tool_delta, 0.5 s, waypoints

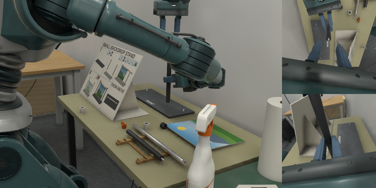R 107 316 1143, -62 24 75, 77 -1 64, 15. L 102 165 1149, -1 100 1, -97 -1 -26, 38. Base. Camera 465, 1 31 95, 100 -2 0

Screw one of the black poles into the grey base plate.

R499500500500500500486 L503496566 B500500500
